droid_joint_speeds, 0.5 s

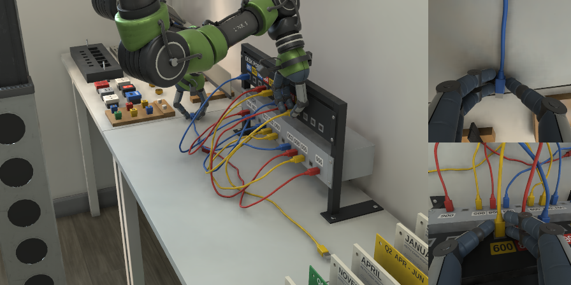R joints -22 6 95 -32 -105 -79, 492 -93 1007, 6 16 -98, -9 98 16, 13, tips 0 -16 145, 12 14 146, -12 15 146. L joints 19 12 53 -25 -95 -30, 421 397 818, 7 8 -99, -95 30 -4, 13, tips 0 17 145, 12 -14 147, -12 -14 147. Torso joints 834. Base. Camera -114 -1194 1527, 32 84 -43, 93 -37 -3

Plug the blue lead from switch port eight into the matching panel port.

[0.00, -0.43, 0.60, 0.01, -0.12, 0.36, 0.86, 0.000, 0.000, 0.000, 0.000, 0.000, 0.000, 0.000, -0.001, 0.000, 0.00, -0.01, 0.01, 0.00, -0.01, -0.01, 1.00, 0.000, -0.020, -0.009, 0.000, 0.014, -0.005, 0.000, 0.016, -0.007, 0.000, -0.001, 0.000, -0.001]
